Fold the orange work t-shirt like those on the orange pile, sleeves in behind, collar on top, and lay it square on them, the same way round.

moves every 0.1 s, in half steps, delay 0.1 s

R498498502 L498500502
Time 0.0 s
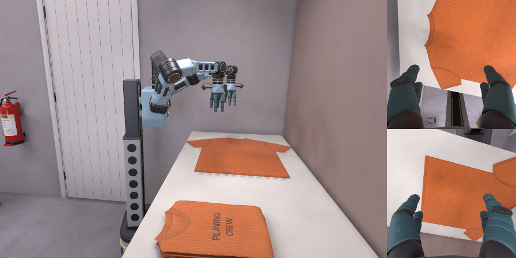C514 R535553595500600500489500599112t519434631i519566631m481566631r481434631e473503550 L566557681500600500511500401112t519566631i519434631m481434631r481566631e499516716

B498497495
B491488481
B482476462
L489494490 B474466446
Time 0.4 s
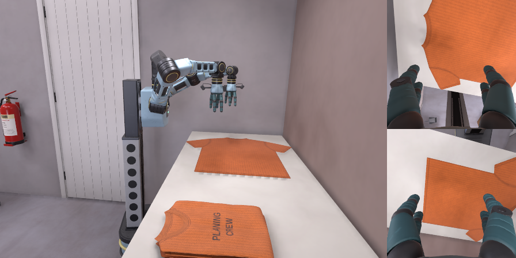C514 R532553590499600499492501600112t519434631i519566631m481566631r481434631e470503547 L566558675499600499508499400112t519566631i519434631m481434631r481566631e500517713

B470461437
B469460435
B472464442
B478472455
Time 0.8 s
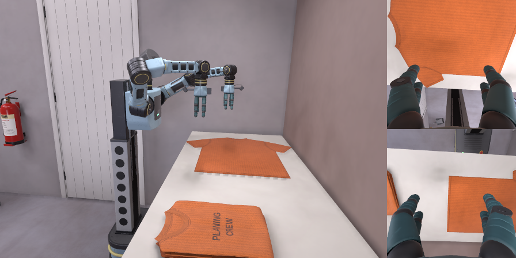C514 R504553550500600501511499599112t519434631i519566631m481566631r481434631e434503522 L554557627500600501488501401112t519566631i519434631m481434631r481566631e498516678

B487484473
hold
hold
hold
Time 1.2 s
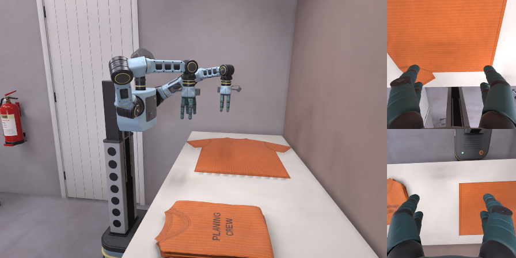C514 R497553544500600500516500599112t519434631i519566631m481566631r481434631e426502518 L551557618500600500484500401112t519566631i519434631m481434631r481566631e496517671

hold
hold
hold
hold
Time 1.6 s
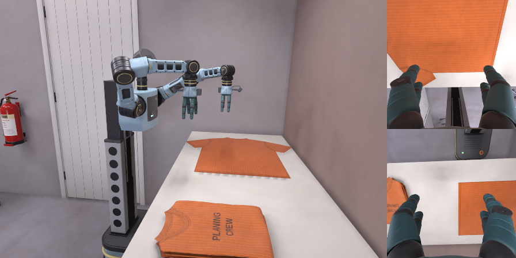C514 R498553544500600500516500599112t519434631i519566631m481566631r481434631e426503517 L551557618500600500484500401112t519566631i519434631m481434631r481566631e496516671

hold
hold
R496498497
R492494485501500496500
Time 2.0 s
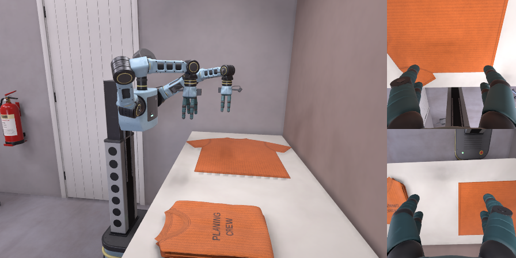C514 R498553544500600500516500599112t519434631i519566631m481566631r481434631e426503517 L551557618500600500484500401112t519566631i519434631m481434631r481566631e496517670

R487490467501498492500
R482486448504498488500
R475486431504496487500
R469490416507492483500
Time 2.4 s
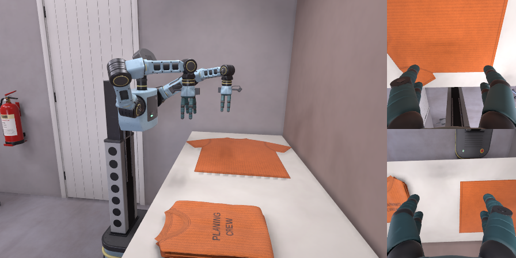C514 R496551537505600502515497599112t519434631i519566631m481566631r481434631e421507513 L551557618500600500484500401112t519566631i519434631m481434631r481566631e496516670

R462500409510488479500
R462512409510482477500
R469528420512474476500e453632441
R484540440511464473500e476648447
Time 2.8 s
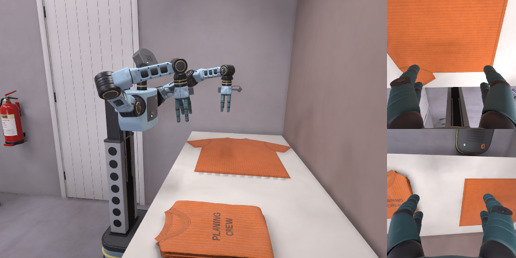C514 R491552525514599508509491599112t519434631i519566631m481566631r481434631e413518506 L551557618500600500484500401112t519566631i519434631m481434631r481566631e496516670

R503552468511452471500e506664454
R528560503507440471500e542668466 Le500502498
R556566542503426470500e584662482
R581576584494412473500e621646502
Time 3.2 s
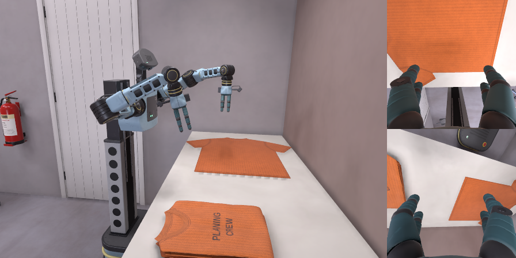C514 R492559519526595519483485597112t519434631i519566631m481566631r481434631e411542498 L551557618500600500484500401112t519566631i519434631m481434631r481566631e496517670

R594586615489406482500e635610514
R592598629483408491500e634574524 L497498504
R578606629478414500500e621542530
R559612619475420506500e604522532
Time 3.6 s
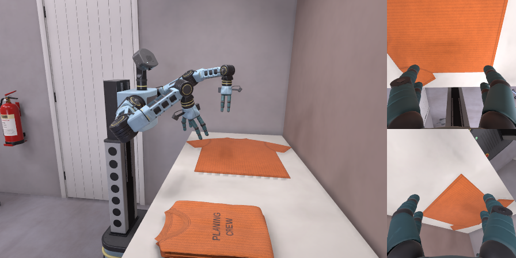C514 R506573535523594527439492579112t519434631i519566631m481566631r481434631e429561499 L551557618500600500484500401112t519566631i519434631m481434631r481566631e496517670

R543610607472426508500e592504532
R531606594472430508500e578496529
R519598578470434507500e568490528
R512588565470440507500e561486526
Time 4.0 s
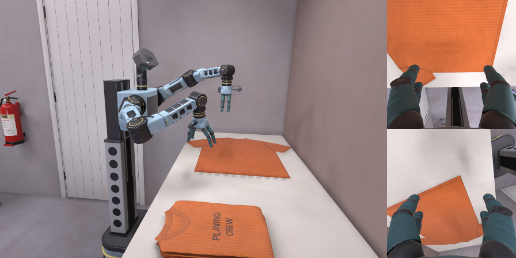C514 R513590551509598520413498549112t519434631i519566631m481566631r481434631e444563504 L551557618500600500484500401112t519566631i519434631m481434631r481566631e496516671

R506578550472448508500e555482525
R502564539475456506500e545480522
R500552526479464505500e536482518
R497538518483472503500e526488514
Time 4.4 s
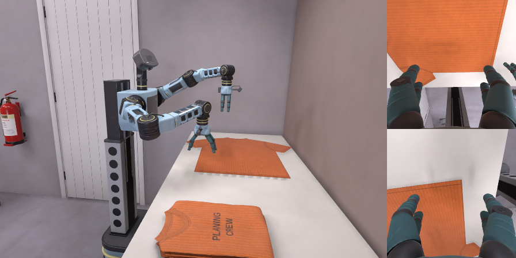C514 R514603558501600505402500521112t519434631i519566631m481566631r481434631e455560508 L551557618500600500484500401112t519566631i519434631m481434631r481566631e496516670

R498524510488482502500e518494511
Re513496508
hold
hold
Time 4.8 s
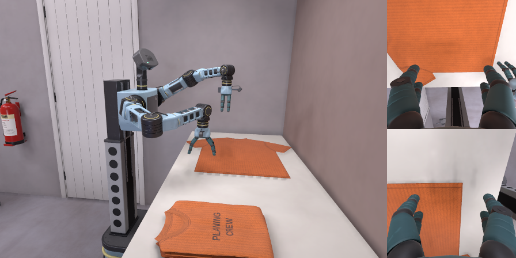C514 R514606559500600500401500513112t519434631i519566631m481566631r481434631e457559510 L551557618500600500484500401112t519566631i519434631m481434631r481566631e496516671

R498500502
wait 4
R497496504
hold
hold
R497498504
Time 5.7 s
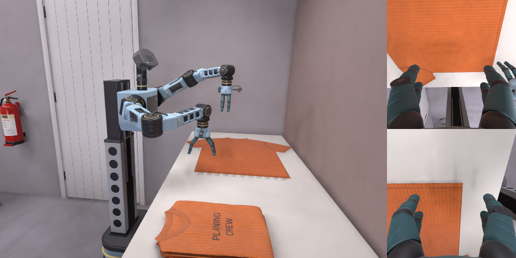C514 R514606560500600500401500513112t519434631i519566631m481566631r481434631e457559510 L551557618500600500484500401112t519566631i519434631m481434631r481566631e496516670

hold
hold
R498500502t500511500i500490500m500490500r500510500 L492500509500494500500t500489500i500511500m500511500r500489500
R498502502t500512500i500488500m500488500r500512500 L489500516500488500500t500488500i500512500m500512500r500488500
R498504502t500511500i500489500m500489500r500511500 L484500524500482500500t500489500i500511500m500511500r500489500
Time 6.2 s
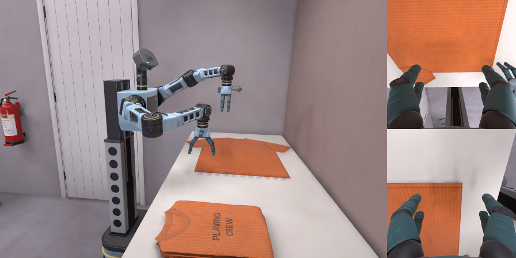C514 R514606560500600500401500513099t519443632i519558632m481558632r481442632e457559510 L550557619500600500486500401099t519557631i519442632m481442632r481558632e496516672

R498504502t500511499i500490499m500490499r500510499 L479500527500478500500t500489500i500511500m500511500r500489500
R498506502t500511500i500489500m500489500r500511500 L477502531500476500500t500489500i500511500m500511500r500489500
R498506502t500511500i500489500m500489500r500511500 L474504532500472500500t500489500i500511500m500511500r500489500
R498508502t500512500i500488500m500489500r500512500 L474506534500470500500t500489500i500510500m500510500r500489500
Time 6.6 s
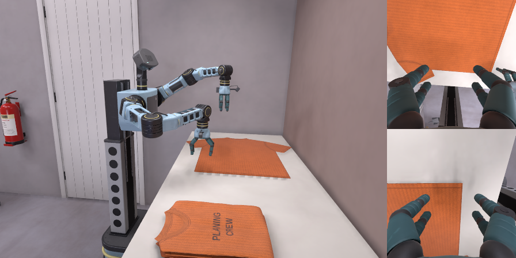C514 R514607560500600500401500513076t519455631i519547631m481547631r481453631e457560510 L548557622500600500496500400077t519545631i519453632m481453632r481547632e495514676

R500508502t500512500i500489500m500489500r500511500 L471506538500468500500t500489500i500511500m500511500r500489500
R500508502t500506500i500489500m500489500r500511500 L471508540500466500500t500490500i500511500m500511500r500489500
R500508502t500505500i500495500m500495500r500505500 L471510542500464500500t500495500i500509500m500509500r500496500
R498508502i500495500m500495500r500505500 L469514541500462502500t500497500i500505500m500505500r500495500
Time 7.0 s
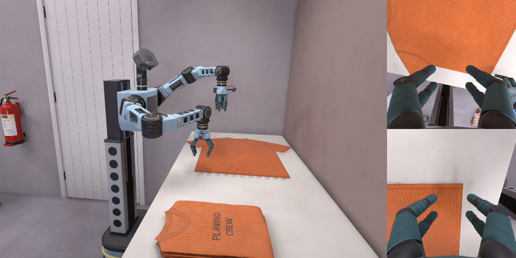C514 R514609560500600500401500513052t519466631i519535631m481535631r481465631e456560510 L544559627500600500513500401051t519532632i519465632m481465632r481535632e494511685

R498510502t500504499i500494499m500494499r500506499 L468516543500462502500t500496499i500504499m500504499r500495499
R498510502t500512497i500482496m500482496r500518496 L466518543500460502500t500491498i500512497m500512497r500486497
R498510502t500501500i500499500m500499500r500501500 L466522545500460500500t500500499i500501500m500501500r500498500e480488549
R498510502t500497501 L466524547500458500500t500503500
